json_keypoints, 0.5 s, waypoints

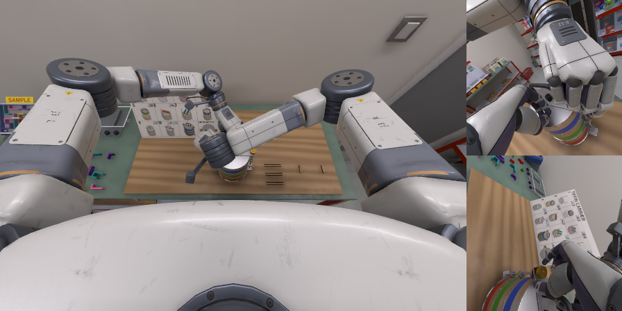R 396 84 193, 21 -20 -96, 69 73 0, 22, tips 15 21 125, 15 72 126, 6 43 74, -10 41 65, -22 39 59. L 444 18 184, -21 -2 -98, 69 70 -16, 0, tips 16 -47 121, 23 -53 124, 6 -51 121, -10 -43 56, -22 -42 51. Base. Head 0 63. Camera 108 0 719, 46 0 -89, 0 -100 0
{"right": {"points": [371.1, 108.7, 307.5, 381.7, 69.3, 192.7, 410.4, 99.7, 192.5], "thumb": [15.3, 20.9, 124.6], "index": [15.1, 72.3, 125.6], "middle": [6.4, 43.1, 74.0], "ring": [-9.7, 40.6, 65.2], "little": [-21.7, 39.3, 59.3]}, "left": {"points": [469.3, 19.7, 301.4, 450.5, 24.7, 182.6, 436.6, 10.7, 185.9], "thumb": [16.0, -46.7, 120.5], "index": [23.0, -53.4, 123.7], "middle": [5.8, -51.0, 120.8], "ring": [-10.1, -43.0, 55.9], "little": [-21.8, -41.5, 50.7]}, "base": [0.0, 0.0, 0.000], "head": [0.001, 1.101]}

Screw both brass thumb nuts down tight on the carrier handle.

{"right": {"points": [367.2, 93.6, 306.4, 393.9, 64.0, 191.2, 405.2, 104.6, 191.1], "thumb": [15.5, 20.7, 124.6], "index": [15.1, 72.8, 125.6], "middle": [6.4, 43.7, 74.0], "ring": [-9.7, 40.6, 66.2], "little": [-21.3, 39.3, 58.8]}, "left": {"points": [468.9, 22.2, 283.5, 450.2, 28.7, 164.7, 436.3, 14.7, 167.8], "thumb": [16.1, -42.9, 121.6], "index": [23.1, -52.4, 123.6], "middle": [5.8, -53.0, 123.8], "ring": [-10.2, -43.3, 55.7], "little": [-21.4, -41.5, 50.7]}, "base": [0.0, 0.1, 0.000], "head": [0.018, 1.095]}
